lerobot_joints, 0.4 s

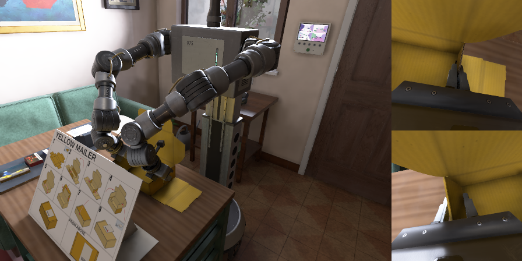R joints 83 1 -135 62 -61 50 -30, 444 -122 33, -62 6 -78, 1 100 7, 31. L joints 82 -7 -134 56 -65 49 -27, 448 76 32, -59 0 -81, 0 100 0, 3. Torso joints 814. Base. Camera 997 584 629, -73 -51 -46, -58 81 4
{"right_j1.pos": 83.0, "right_j2.pos": 0.7, "right_j3.pos": -134.7, "right_j4.pos": 61.5, "right_j5.pos": -61.5, "right_j6.pos": 49.9, "right_j7.pos": -30.2, "right_grip.pos": 28, "left_j1.pos": 82.0, "left_j2.pos": -7.0, "left_j3.pos": -134.3, "left_j4.pos": 55.8, "left_j5.pos": -64.6, "left_j6.pos": 49.2, "left_j7.pos": -27.5, "left_grip.pos": 2, "t1.pos": 814.4, "forward.pos": 0.0, "left.pos": 0.0, "turn_left.pos": 0.0}

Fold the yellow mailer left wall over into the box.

{"right_j1.pos": 82.8, "right_j2.pos": -3.3, "right_j3.pos": -140.4, "right_j4.pos": 57.3, "right_j5.pos": -63.8, "right_j6.pos": 55.8, "right_j7.pos": -32.1, "right_grip.pos": 14, "left_j1.pos": 81.5, "left_j2.pos": -7.1, "left_j3.pos": -134.5, "left_j4.pos": 55.0, "left_j5.pos": -64.2, "left_j6.pos": 49.3, "left_j7.pos": -27.4, "left_grip.pos": 4, "t1.pos": 814.6, "forward.pos": -0.1, "left.pos": 0.0, "turn_left.pos": 0.0}
